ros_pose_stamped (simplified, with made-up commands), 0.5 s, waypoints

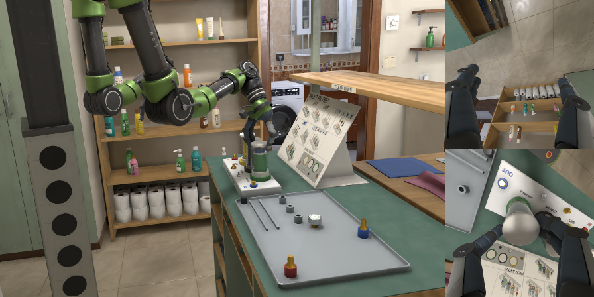R 512 -97 1011, -1 4 -100, -28 96 5, 51, tips 0 -34 145, 12 34 146, -12 34 146. L 344 462 1051, 17 10 -98, -78 62 -7, 126, tips 0 75 145, 12 -74 147, -12 -74 147. Base. Camera -161 -1171 1345, 43 86 -26, 89 -46 -5
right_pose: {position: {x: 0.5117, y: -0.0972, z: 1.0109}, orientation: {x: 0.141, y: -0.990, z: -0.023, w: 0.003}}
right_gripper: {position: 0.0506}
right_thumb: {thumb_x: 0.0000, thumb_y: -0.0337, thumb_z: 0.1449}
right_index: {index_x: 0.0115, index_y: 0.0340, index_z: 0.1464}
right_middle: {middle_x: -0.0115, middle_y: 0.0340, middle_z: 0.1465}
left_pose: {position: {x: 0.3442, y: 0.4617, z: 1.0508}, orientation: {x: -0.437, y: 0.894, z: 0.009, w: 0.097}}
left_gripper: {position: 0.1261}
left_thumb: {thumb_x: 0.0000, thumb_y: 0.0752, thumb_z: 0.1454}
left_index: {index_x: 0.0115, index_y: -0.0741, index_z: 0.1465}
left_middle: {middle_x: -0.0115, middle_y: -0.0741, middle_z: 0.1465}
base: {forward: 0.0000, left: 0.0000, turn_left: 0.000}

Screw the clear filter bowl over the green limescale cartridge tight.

right_pose: {position: {x: 0.5121, y: -0.0973, z: 1.0114}, orientation: {x: 0.105, y: -0.994, z: -0.023, w: 0.006}}
right_gripper: {position: 0.0357}
right_thumb: {thumb_x: 0.0000, thumb_y: -0.0297, thumb_z: 0.1444}
right_index: {index_x: 0.0115, index_y: 0.0305, index_z: 0.1459}
right_middle: {middle_x: -0.0115, middle_y: 0.0305, middle_z: 0.1460}
left_pose: {position: {x: 0.3439, y: 0.4614, z: 1.0510}, orientation: {x: -0.437, y: 0.894, z: 0.009, w: 0.097}}
base: {forward: -0.0002, left: -0.0001, turn_left: 0.000}
